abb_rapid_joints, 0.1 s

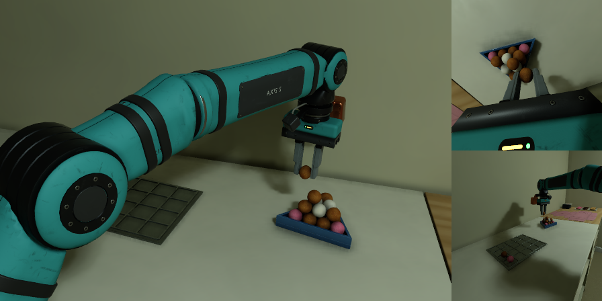R joints 8 34 56 0 90 -14, 976 -122 125, 0 0 -100, -12 99 0, 26. Camera 166 -444 558, 76 50 -42, 56 -83 5
MoveAbsJ [7.7,34.1,55.7,0.2,89.9,-14.3], vmax, fine, tool0;
g_MoveTo 25.8;

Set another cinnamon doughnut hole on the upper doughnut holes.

MoveAbsJ [9.9,36.9,51.4,0.0,91.3,-16.6], vmax, fine, tool0;
g_MoveTo 25.0;
